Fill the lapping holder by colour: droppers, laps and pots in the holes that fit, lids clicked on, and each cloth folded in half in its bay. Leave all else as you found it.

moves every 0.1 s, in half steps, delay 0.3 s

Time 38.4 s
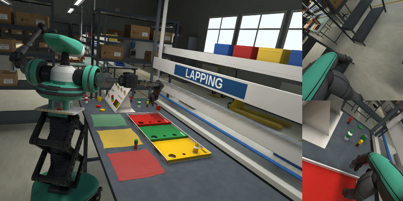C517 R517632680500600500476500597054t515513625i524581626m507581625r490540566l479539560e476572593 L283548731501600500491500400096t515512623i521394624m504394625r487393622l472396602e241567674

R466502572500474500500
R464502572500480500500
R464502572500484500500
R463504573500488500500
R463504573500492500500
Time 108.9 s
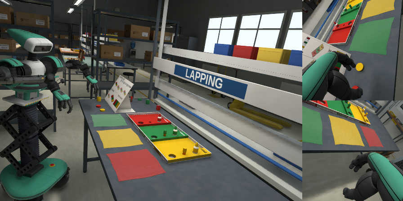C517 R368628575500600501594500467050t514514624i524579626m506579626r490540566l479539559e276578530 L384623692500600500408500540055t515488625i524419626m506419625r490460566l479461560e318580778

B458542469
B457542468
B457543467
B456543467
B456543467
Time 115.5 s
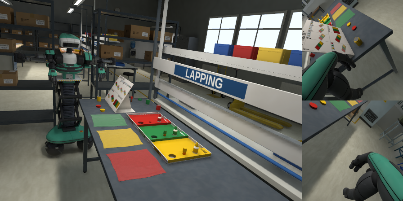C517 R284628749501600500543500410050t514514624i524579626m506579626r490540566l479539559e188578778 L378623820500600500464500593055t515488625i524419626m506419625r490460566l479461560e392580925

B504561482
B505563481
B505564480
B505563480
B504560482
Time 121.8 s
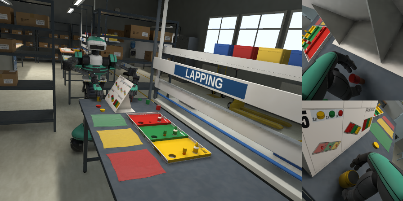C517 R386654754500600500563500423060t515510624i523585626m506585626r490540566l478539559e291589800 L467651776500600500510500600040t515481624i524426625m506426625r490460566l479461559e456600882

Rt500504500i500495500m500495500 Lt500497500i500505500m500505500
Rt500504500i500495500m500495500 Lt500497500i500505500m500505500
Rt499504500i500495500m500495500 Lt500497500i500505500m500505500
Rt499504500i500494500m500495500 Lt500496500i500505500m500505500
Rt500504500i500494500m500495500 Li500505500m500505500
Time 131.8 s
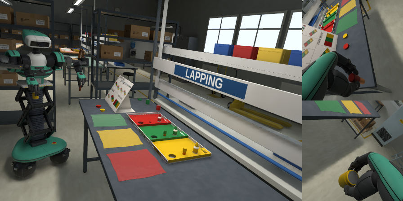C517 R282631654501600500574499433035t515520624i524570626m506570626r490542556l478542551e183579643 L341629751500600500430500571014t515471624i523443625m506441626r490457556l478458551e319581852

B540466529
B542464530
B544462532
B546461533
B547460534
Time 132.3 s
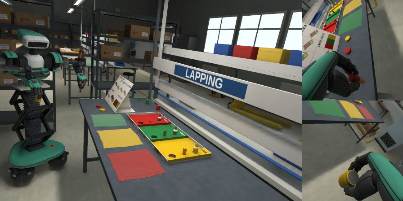C517 R297632636501600500580499440035t515520624i524570626m506570626r490542556l478542551e200579615 L347629737500600500423500564014t515471624i523443625m506441626r490457556l478458551e315581836

B548459534
B549458535
B550458535
B550458536
B550458536
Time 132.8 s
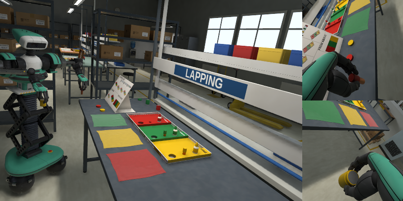C517 R316632617501600500586500449035t515520624i524570626m506570626r490542556l478542551e220579589 L355629723500600500417500556014t515471624i523443625m506441626r490457556l478458551e312581820

B550458536
B550458535
B549458535
B548459535
B547460534
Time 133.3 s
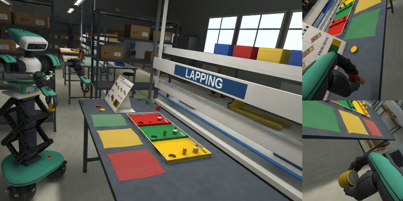C517 R344632596501600500592500461035t515520624i524570626m506570626r490542556l478542551e255579551 L368629706500600500410500544014t515471624i523443625m506441626r490457556l478458551e312581794

B546461532
B544462531
B542464530
B540466529
B538467527
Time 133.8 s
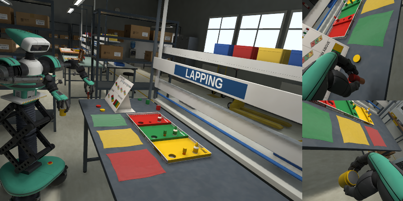C517 R370632580501600500596500472035t515520624i524570626m506570626r490542556l478542551e287579526 L381629693500600500405500533014t515471624i523443625m506441626r490457556l478458551e315581774

B536469526
B533472524
B530474522
B527476519
B524479517
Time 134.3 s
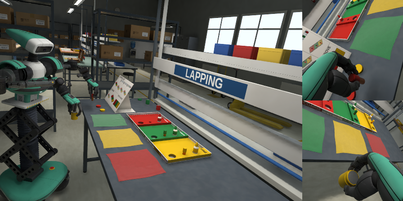C517 R393632570500600500598500482035t515520624i524570626m506570626r490542556l478542551e314579509 L392629683500600500403500523014t515471624i523443625m506441626r490457556l478458551e319581758

B520482515
B517485513
B514487510
B511491508
B507494505
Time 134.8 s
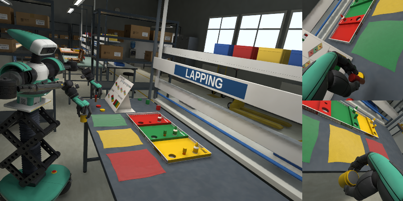C517 R408632565500600501599500488035t515520624i524570626m506570626r490542556l478542551e332579499 L400629678499600500401499517014t515471624i523443625m506441626r490457556l478458551e322581748

B504497503
B503497502
B505493504
B510487508
B515480513
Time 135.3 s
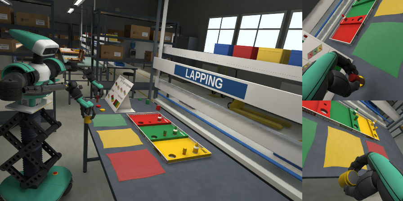C517 R413632564500600500600500490035t515520624i524570626m506570626r490542556l478542551e338579497 L403629676499600500401499515014t515471624i523443625m506441626r490457556l478458551e323581746

B521474517
B526468521
B531463525
B534458528
B538454531
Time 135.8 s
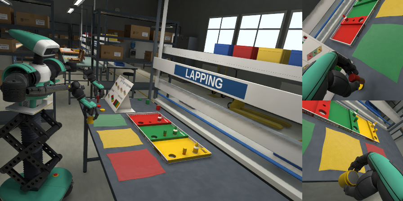C517 R419631560501600500600499493035t515520624i524570626m506570626r490542556l478542551e347579491 L406629673500600500401500512014t515471624i523443625m506441626r490457556l478458551e324581739

B541450533
B544447536
B546444537
B548443539
B549442539
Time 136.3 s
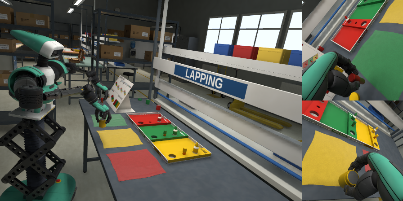C517 R445631550501600500600499505035t515520624i524570626m506570626r490542556l478542551e384579470 L418629660500600500400500500014t515471624i523443625m506441626r490457556l478458551e330581714

B549442540
B548442539
B547444538
B545445536
B543448535
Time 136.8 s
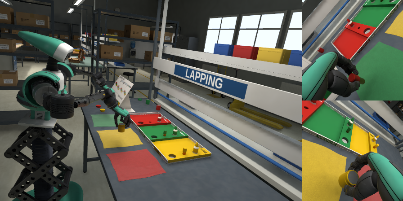C517 R477632541500600501598500518035t515520624i524570626m506570626r490542556l478542551e428579454 L436629646500600500401500487014t515471624i523443625m506441626r490457556l478458551e341581688

B540451533
B537456530
B533460527
B528465523
B523471519
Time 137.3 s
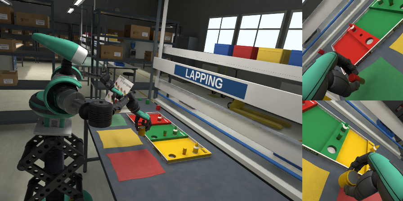C517 R507632536500600501595500530035t515520624i524570626m506570626r490542556l478542551e468579445 L453629636500600500403500474014t515471624i523443625m506441626r490457556l478458551e353581666

B518477515
Rt500514498i499492498r500501499 B513483511
B508490507
hold
hold
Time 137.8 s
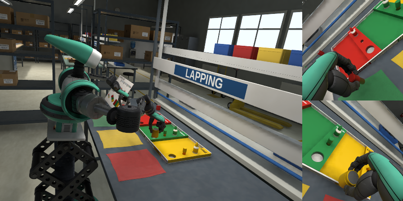C517 R525632536500600501593500537035t515520624i524570626m506570626r490542556l478542551e489579442 L464629631499600500405499468014t515471624i523443625m506441626r490457556l478458551e361581655

hold
Lt500487496i499504499m500508496
hold
hold
hold
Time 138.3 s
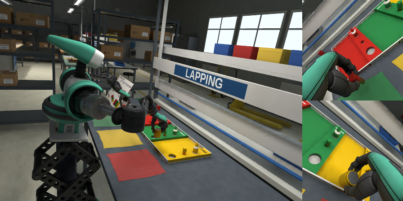C517 R526631537500600501593499538035t514520625i524569625m506570626r490543555l478542551e491579442 L464629631500600500406500467014t515471624i523443625m506441626r490457556l478458551e361581655

hold
R502500497500504500500 L507500499500496500500
R508502491500506500500 L517500498500492500500
R513504485500512500500 L531500499500486500500
R518504480500516500500 L539500499500482500500
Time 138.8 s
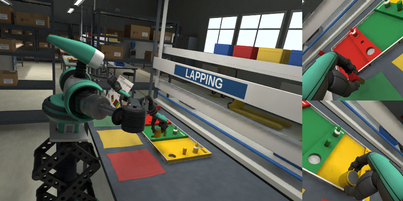C517 R526632536500600501593500538035t514520625i524569625m506570626r490543555l478542551e491579442 L464629631500600500406500467014t515470624i523442625m506440625r490457556l478458551e362582655

R522506473500520500500t502514497m500494498 L552502497500476500500
R526508471500522500500 L561504498503472499500
R527508469500524500500 L565504498503470499500
R528508467500524500500 L565504498501470498500
R528508467500524500500 L564502497500470500500
